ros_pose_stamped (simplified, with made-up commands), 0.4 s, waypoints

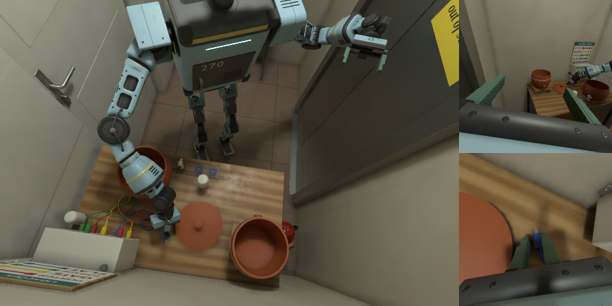R 623 -435 32, 55 -26 -79, 5 -94 33, 23. L 342 434 484, 72 -69 -7, -69 -70 -19, 110. Base. Camera 725 -266 1103, -32 19 -93, 34 94 7
right_pose: {position: {x: 0.6230, y: -0.4346, z: 0.0320}, orientation: {x: 0.944, y: 0.071, z: 0.281, w: 0.156}}
right_gripper: {position: 0.0228}
left_pose: {position: {x: 0.3418, y: 0.4345, z: 0.4837}, orientation: {x: 0.648, y: -0.337, z: 0.655, w: 0.192}}
left_gripper: {position: 0.1100}
base: {forward: 0.0000, left: 0.0000, turn_left: 0.000}

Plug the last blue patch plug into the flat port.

right_pose: {position: {x: 0.6216, y: -0.4326, z: 0.0262}, orientation: {x: 0.943, y: 0.087, z: 0.283, w: 0.151}}
right_gripper: {position: 0.0215}
left_pose: {position: {x: 0.3419, y: 0.4344, z: 0.4835}, orientation: {x: 0.648, y: -0.337, z: 0.655, w: 0.192}}
